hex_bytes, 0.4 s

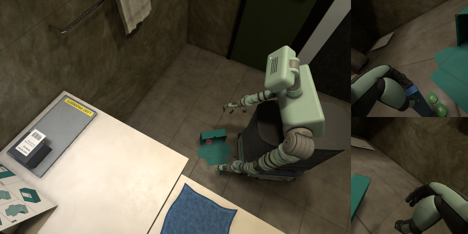R 403 1482 882, -25 95 -19, -92 -17 35, 40, tips 12 13 104, 18 66 105, 4 66 105. L 329 1626 446, 6 98 21, 99 -8 7, 10, tips 13 -27 104, 18 -49 105, 4 -50 105. Base. Camera 1757, -2 87 49, 100 2 0

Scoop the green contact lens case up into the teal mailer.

8008008008008008007F68008008008008008008008008007F68D9808800800800FFF800800800800800800800800800800800800
